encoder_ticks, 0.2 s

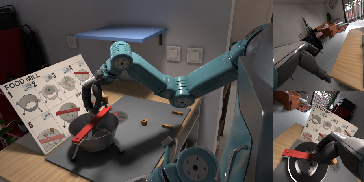R joints 50 13 -29 103 12 -103 58, 566 -141 184, 10 23 -97, 91 -41 0, 16, tips 15 26 124, 21 58 125, 4 56 125. L joints 4 14 -42 144 140 101 -110, 373 155 115, 42 -11 -90, -74 -61 -27, 96, tips 15 12 123, 21 -106 124, 4 -106 125. Torso joints 377. Base. Camera 214 429 550, 28 -86 -43, -96 -28 -6
2614,2198,1716,3218,2181,873,2713,16,15,26,124,21,58,125,4,56,125,2089,2212,1571,3687,3644,3201,791,96,15,12,123,21,-106,124,4,-106,125,377,0,0,2048

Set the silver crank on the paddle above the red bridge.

2612,2199,1716,3215,2177,876,2716,1,16,39,121,21,49,122,4,52,123,2089,2213,1571,3687,3644,3201,792,96,15,12,123,21,-106,124,4,-106,125,377,0,0,2048
